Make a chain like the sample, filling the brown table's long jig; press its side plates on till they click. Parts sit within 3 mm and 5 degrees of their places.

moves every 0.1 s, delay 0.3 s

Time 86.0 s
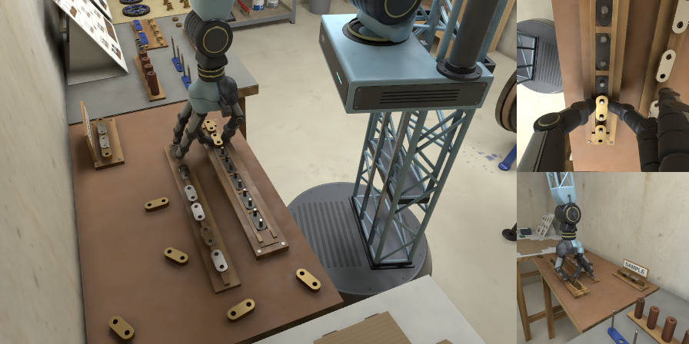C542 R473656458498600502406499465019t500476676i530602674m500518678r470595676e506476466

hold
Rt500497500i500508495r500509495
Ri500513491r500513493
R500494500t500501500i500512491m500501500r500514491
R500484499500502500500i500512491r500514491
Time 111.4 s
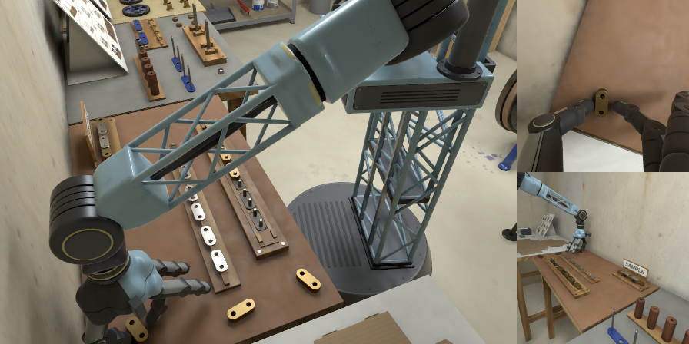C542 R449661334501600501570499571031t500472674i530621660m500526678r470623658e545545377

Rt500503501m500494500
Rt500504501m500494500
Rm500495500
Rt500505500m500500499
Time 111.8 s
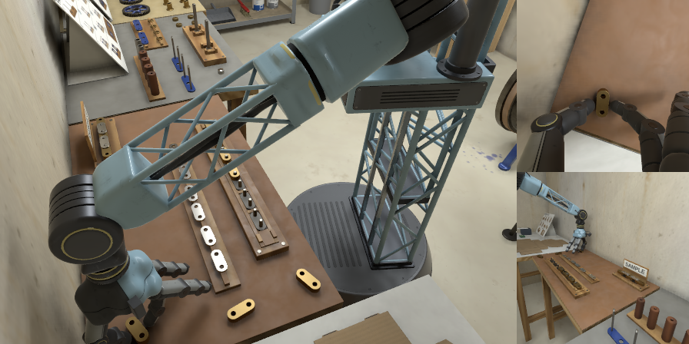C542 R449661334500600501570499571024t500474675i530621660m500521678r470625657e545545377

Rt500503500
Rt500504499i500503497m500494498r500498501
Rt500506498i500500499m500489497r500494505
Rt500509497i500496504m500486496r500493506
R501502501501499499500i500493505m500489496r500492506e500504499
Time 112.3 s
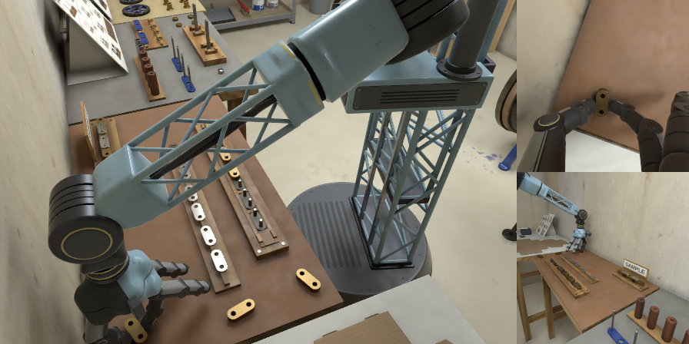C542 R449660334500600500570500571021t500475676i530621660m500519678r470625657e545544377

R501494502501498499500i500493505r500492506e501499500
R503485505501495499500i500492505r500492506e504490502
R507474513500487500500i500492505r500492505e509476505
R512471523500478500500i500492505r500492505e514466508
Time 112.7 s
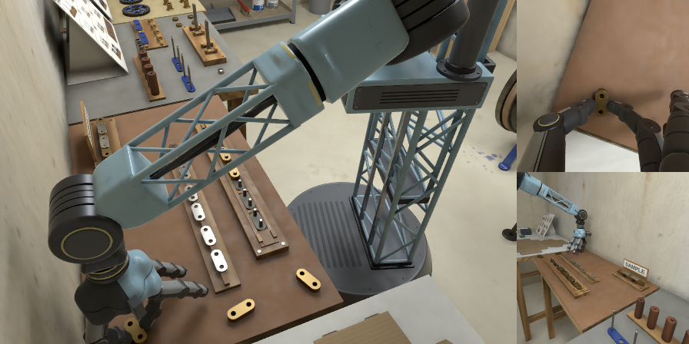C542 R449660334500600501570499572017t500476676i530614666m500516677r470617663e545545377

R517476533501471500500i500492505r500492505
R520483538501466499500i500493504r500492505
R521490539501464499500r500492505
R521493538501463500500r500492504e510463517
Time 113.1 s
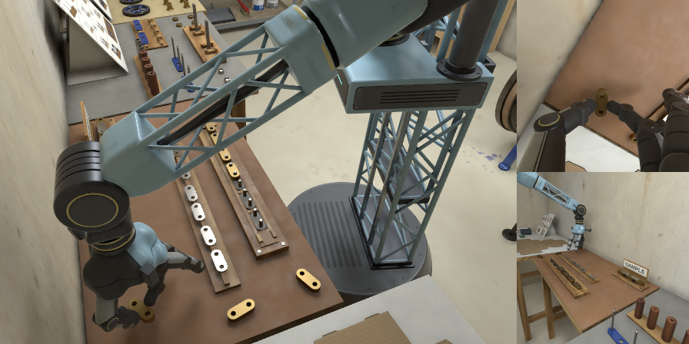C542 R452651341500600501551499586017t500476676i530605671m500516677r470607670e549536379

R520496537501462500500i500497501e508466518
R520497536501462500500e504467519
R518498536500462500500i500497501r500497501e500467522
R519499536500460499500i500497501e497467524
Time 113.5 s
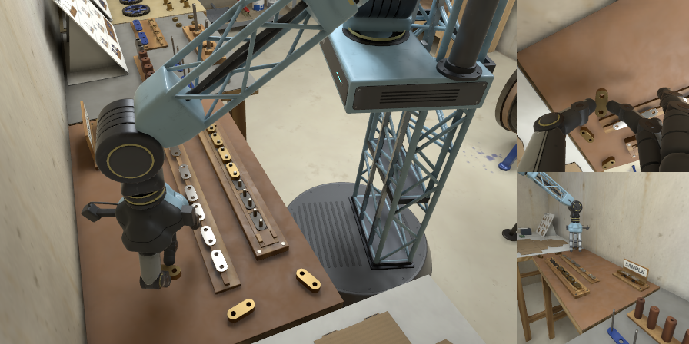C542 R461647357500600501500499600017t500476676i530600674m500516677r470598675e554518386

R519499536501459499500
R519499536501460500500
R519499537500460500500
R521499538500459499500
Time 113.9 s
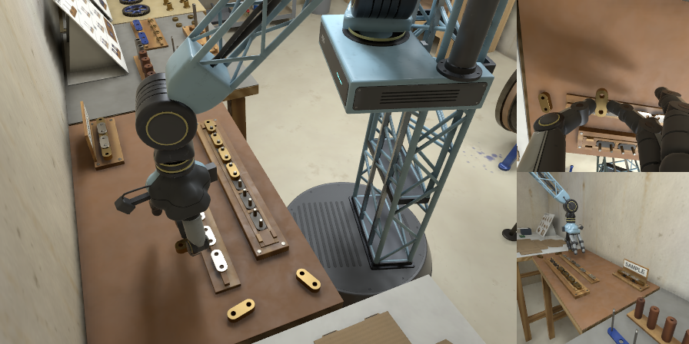C542 R470647374499600501439498579017t500476676i530595676m500516677r470594676e553500399

R521498540501458499500
R522499542501458500500e488472535
R524499545500459500500e487473537
R523500545500463499500
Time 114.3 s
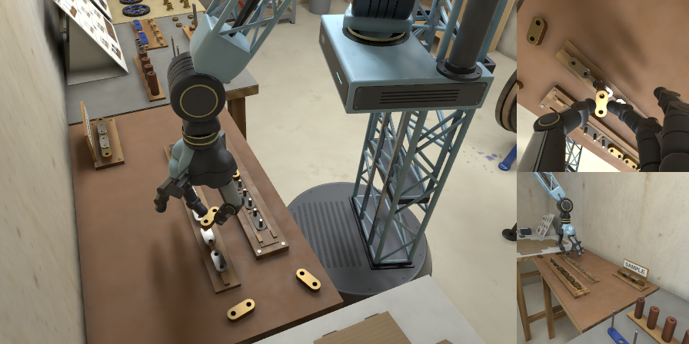C542 R477647388498600500407498538017t500476676i530595676m500516677r470594676e549490409

R521501542500468499500
R517505532501477499500
R512507522501486500500
R506506511501493500500
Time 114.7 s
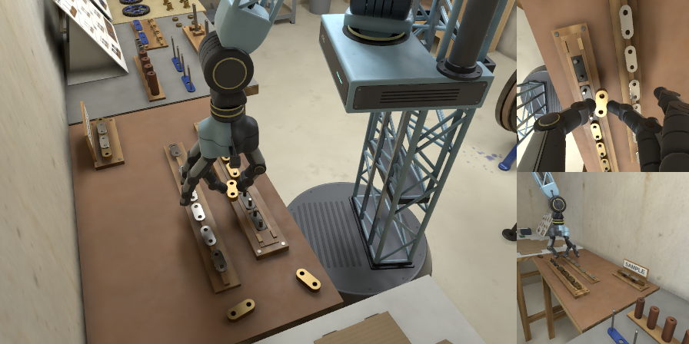C542 R486647407498600499402498481017t500476676i530595676m500516677r470594676e542478425

hold
R500500501500500499500
hold
hold
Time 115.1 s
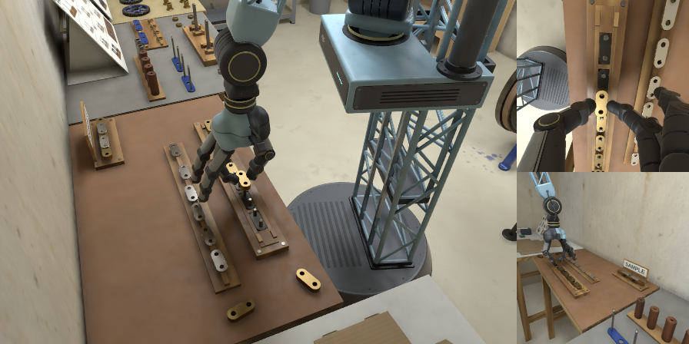C542 R490649415498600500407498462017t500476676i530595676m500516677r470594676e537475432

R499502500499500499500
R497504499
R497505500499499499500
R499504500
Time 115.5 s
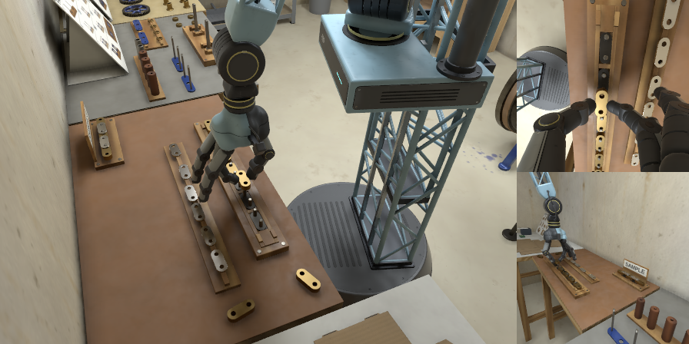C542 R490649415499600499407498463017t500476676i530595676m500516677r470594676e537475433

R500504500499500500500
R500505500
R500507501
R500507500
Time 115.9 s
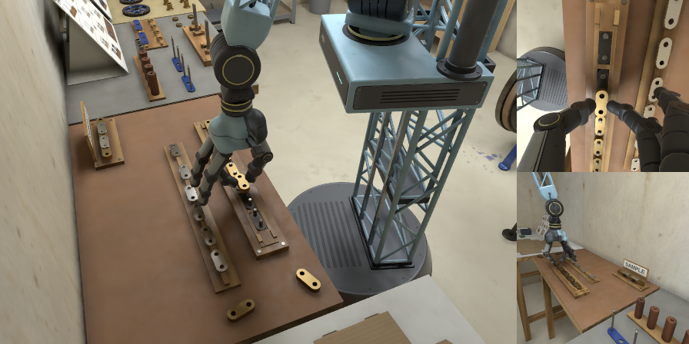C542 R490652415500600498408499462017t500476676i530595676m500516677r470594676e533476433

R500507500
R500506500
hold
hold
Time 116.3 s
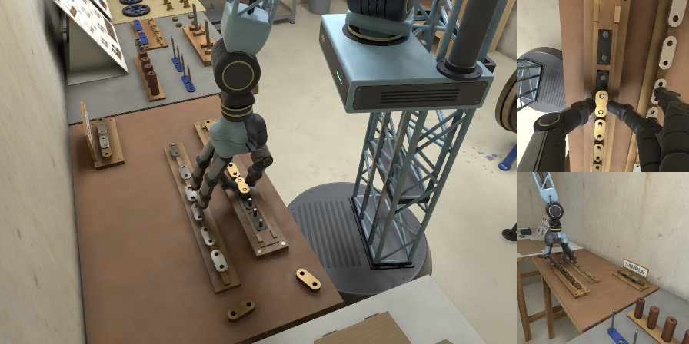C542 R490655415500600498408499462017t500476676i530595676m500516677r470594676e530478432

hold
R500500500t500504499m500494498
Rt500499500m500499500
Rm500501500
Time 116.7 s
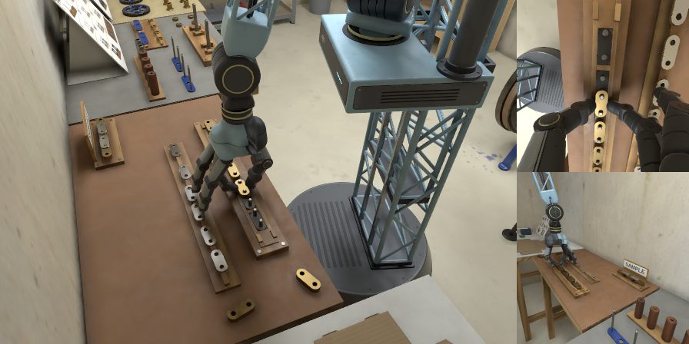C542 R490656415500600498407499462017t500476676i530595676m500516677r470594676e529479432

Rt500499500
Rt500499500m500501500
Rm500501500
Rt500495500i500502499m500505500r500502499
Ri500515492m500508500r500515492
Rt500497500i500517491m500506500r500517491
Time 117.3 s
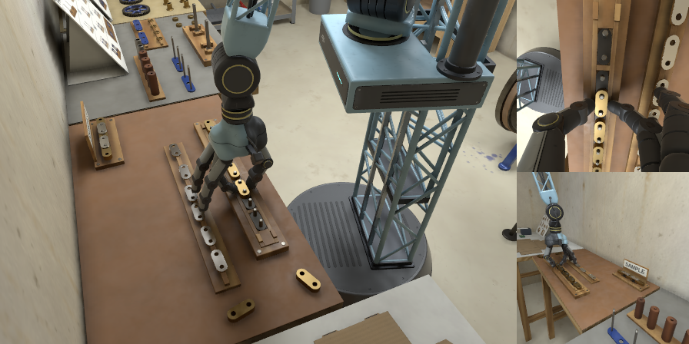C542 R490656415500600498407499462021t500474676i530595676m500518678r470594676e529479432

Rt500500499i500516490r500517490
R500494500500499500500t500502499i500516489r500515490
R500484499500498500500t500502500i500513490r500513490
R501478488500492500500t500501500i500510492r500511492
